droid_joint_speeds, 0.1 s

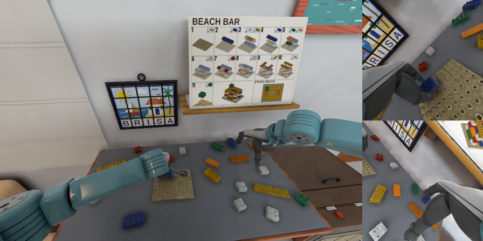R joints 101 90 -98 128 -119 58 -133, 447 -377 152, 0 0 -100, 100 0 0, 96, tips 15 -12 123, 21 106 124, 4 106 125. L joints 73 8 -84 91 29 -80 71, 517 -55 46, 0 0 -100, -98 21 0, 14, tips 15 -26 124, 15 -67 125, 6 -44 63. Torso joints 274. Base. Head -16 34. Camera 167 -24 547, 80 -23 -56, -28 -96 0

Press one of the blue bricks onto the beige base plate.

[0.00, 0.00, 0.00, 0.00, 0.00, 0.00, 0.00, 0.00, 0.000, 0.000, 0.000, 0.000, 0.000, 0.000, 0.000, 0.000, 0.000, -0.01, 0.04, 0.00, 0.08, -0.01, -0.03, 0.03, 1.00, 0.000, 0.000, 0.000, 0.000, 0.000, 0.000, 0.000, 0.000, 0.000, 0.000, 0.000, 0.000, 0.00, 0.00, 0.00]
